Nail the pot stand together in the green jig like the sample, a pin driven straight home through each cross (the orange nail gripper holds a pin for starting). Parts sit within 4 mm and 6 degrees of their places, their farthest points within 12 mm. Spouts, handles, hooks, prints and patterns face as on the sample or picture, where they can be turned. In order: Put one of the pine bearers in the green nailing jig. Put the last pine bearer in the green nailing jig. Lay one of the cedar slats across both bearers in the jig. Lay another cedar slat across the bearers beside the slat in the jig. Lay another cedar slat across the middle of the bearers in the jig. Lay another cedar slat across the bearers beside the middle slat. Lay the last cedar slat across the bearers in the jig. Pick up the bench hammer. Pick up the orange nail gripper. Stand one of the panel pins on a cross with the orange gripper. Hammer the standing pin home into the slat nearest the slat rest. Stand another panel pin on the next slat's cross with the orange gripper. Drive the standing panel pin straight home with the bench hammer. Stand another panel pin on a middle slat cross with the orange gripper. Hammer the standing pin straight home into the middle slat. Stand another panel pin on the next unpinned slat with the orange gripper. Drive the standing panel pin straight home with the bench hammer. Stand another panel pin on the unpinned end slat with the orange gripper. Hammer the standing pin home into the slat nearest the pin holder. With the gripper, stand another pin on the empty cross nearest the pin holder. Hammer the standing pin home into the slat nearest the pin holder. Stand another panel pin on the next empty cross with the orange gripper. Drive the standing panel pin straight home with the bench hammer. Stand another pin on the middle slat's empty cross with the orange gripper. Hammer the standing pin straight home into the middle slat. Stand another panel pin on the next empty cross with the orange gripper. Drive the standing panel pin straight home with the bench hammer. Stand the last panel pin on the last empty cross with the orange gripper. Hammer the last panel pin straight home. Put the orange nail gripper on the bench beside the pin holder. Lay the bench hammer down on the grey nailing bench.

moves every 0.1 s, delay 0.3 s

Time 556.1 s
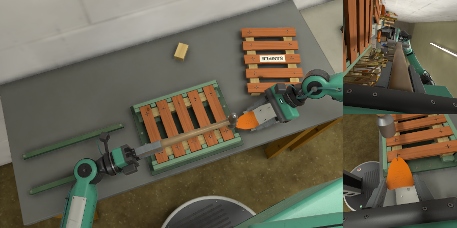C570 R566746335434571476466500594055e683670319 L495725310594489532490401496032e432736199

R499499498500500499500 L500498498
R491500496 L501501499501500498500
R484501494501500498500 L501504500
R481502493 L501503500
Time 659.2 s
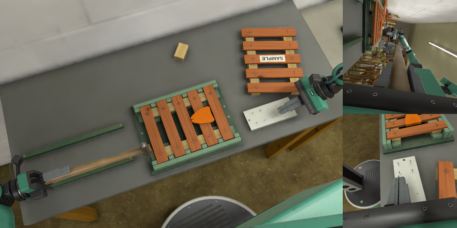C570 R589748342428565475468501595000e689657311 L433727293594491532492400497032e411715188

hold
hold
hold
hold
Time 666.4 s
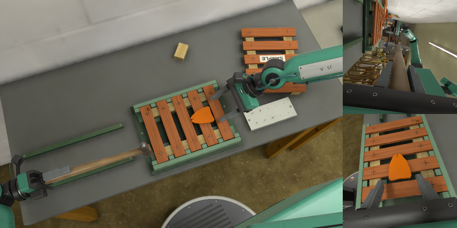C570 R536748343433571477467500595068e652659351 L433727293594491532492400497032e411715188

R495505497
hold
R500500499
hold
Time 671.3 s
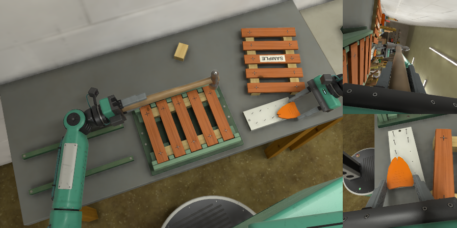C570 R604757348434571477467500594055e690657309 L484726346594490532490401498032e430731235

R484499493 Le505503502
R489499495 Le505503502
L500497499e504503501
R499500497499500502500 Le504502501
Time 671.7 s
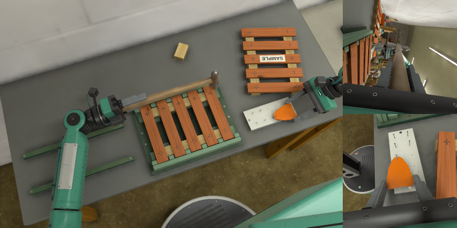C570 R600757346438576478467500594055e689657310 L484726346594490532490401498032e430731235

R500501497498500505500 Le504502501
R502501498498499506500 Le504502501
R504501499499499504500 Le504503501
R504500500 Le504503501
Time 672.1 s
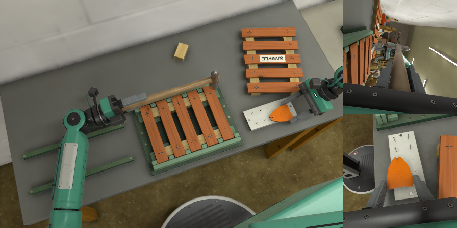C570 R598757345438576478467500594055e689657311 L484726347594490532490401498032e430731235

R502499501 Le504502501
R500499501 Le504502501
R497498501 Le505502501
R497498498501500499500 Le505503501
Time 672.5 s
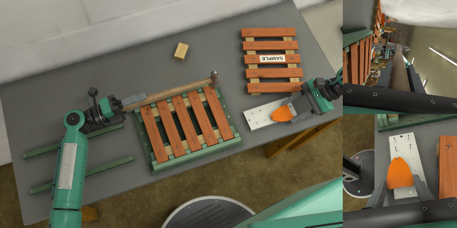C570 R599758346434571477467500594055e689657311 L484726347594490532490401498032e430731235

R498498496501501499500 Le504503501
R500498496500501500500 Le504503501
R503499497499500501500 Le504502501
R504499499499499502500 Le504502501
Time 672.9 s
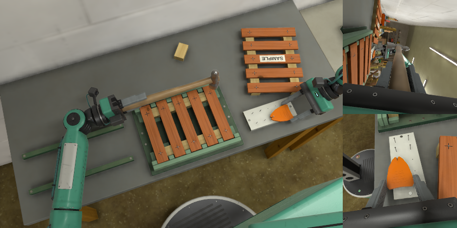C570 R598758346435572476466500594055e688657312 L484726347594490532490400497032e430731235

R504500500 Le504502501
R504499501 Le504502501
Le504502501
Le505503501
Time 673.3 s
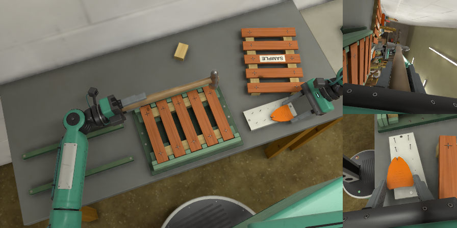C570 R599758345433571477467500594055e689657311 L483726346594490532490401498032e430731235

Le505503501
Le504503501
Le504502501
Le504502501
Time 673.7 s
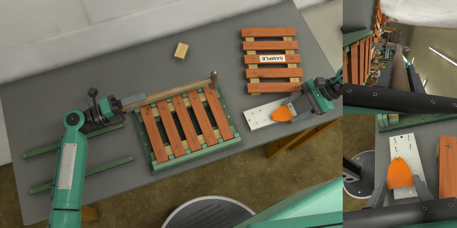C570 R599758346433570476466500594055e688657312 L483726346594490532490401497032e430731235

R503499500 Le504502501
R501499499 Le504503501
R499495498 Le504503501
R499489498 Le504503501
R499480499 Le504502501
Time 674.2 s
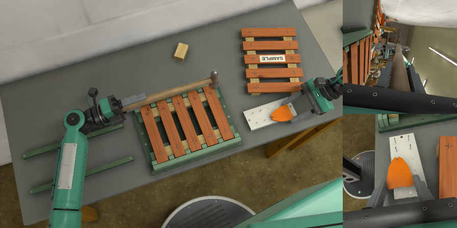C570 R599758346433570476466500594055e688657312 L484726346594490532490401497032e430731235

R498472499 Le504502501
R488472504 Le505502501
R473483513 Le505503501
R459492521 Le504503501
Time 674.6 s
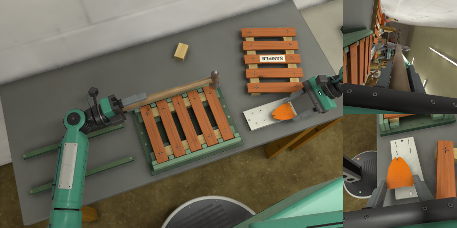C570 R599752346433571476466500594055e690657309 L484726347594490532490401497032e430731235

R453497524 Le504503501
R452498524 Le504502501
R452498523 Le504502501
R453498522 Le504502501
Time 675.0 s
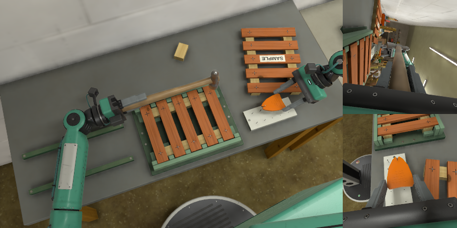C570 R586746352434571476466500594055e687657315 L484726347594490532490401498032e430731235

R454499522 Le504503501
R460499520 Le504503501
R469499515 Le505502502
R481498508 Le505502502
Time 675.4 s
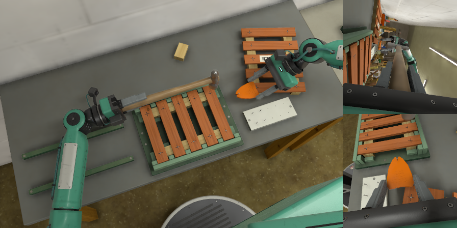C570 R566746363434571476466500594055e673659333 L484726346594490532490401498032e430731235

R493498502 Le504502502
Le504503502
Le504502502
Le505502502
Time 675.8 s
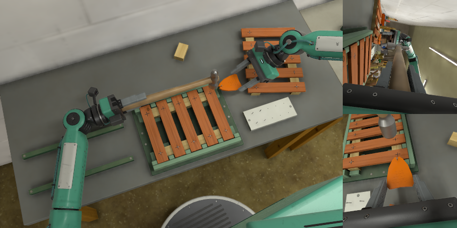C570 R554746369434571476466500594055e663660343 L484726347594490532490401498032e430731235

Le505502502
Le504503502
R500499498 Le504503502
Le504503502
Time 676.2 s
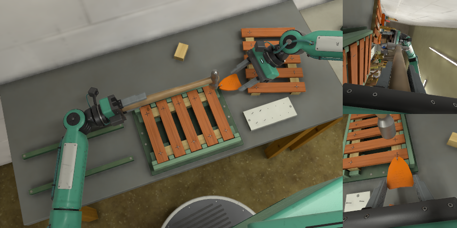C570 R555746369434571476466500594055e662660343 L484726346594490532490401497032e430731235

Le504502502
Le504502502
Le505502502
Le505503502
Le504503502
R499499498 Le504502502
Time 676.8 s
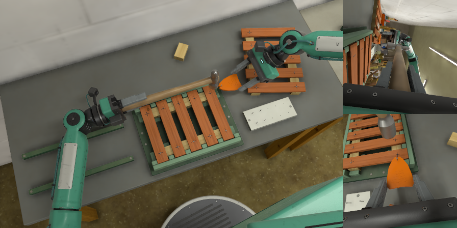C570 R555746369434571476466500594055e662660343 L484726347594490532490401497032e430731235

R492500495501500498500 L500500499501500498500e504502502
R483501492501500497500 L501502499e504502502
R479501492501500497500 L500501499501500498500e504502502
R481502492501500498500 Le505502502
R488504494501500499500 Le505502502
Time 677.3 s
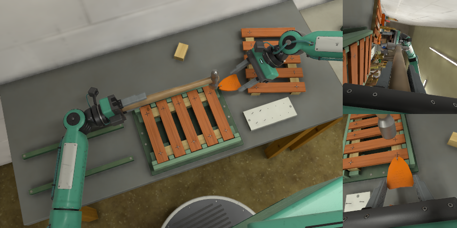C570 R554746368434572476466500594055e661660344 L484726347594490532491400497032e430731235

R496505497 Le505503502
Le504503502
Le504503502
Le504502502
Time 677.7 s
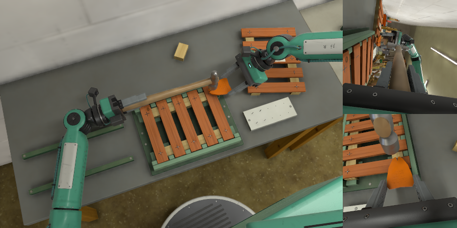C570 R546748366437574477466500594055e656659348 L484727347594491532492400497032e430731235

Le504502502
Le504502502
Le504502502
L501494499501500496500e506503502
L508477502503500491500e511506505
L515459504505500485500e517509509
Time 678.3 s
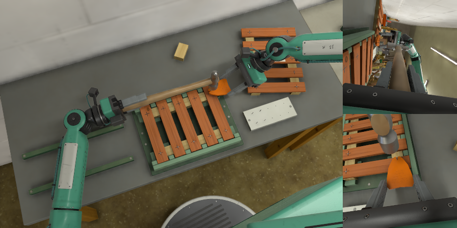C570 R546749366436574477466500594055e655659348 L484727347594491532492400497032e430731235

L518449504506500482500e520510512
L512465503504500488500e516507509
L494545497496500513500e493495499
R499499498 L478608491489501531500e478487492
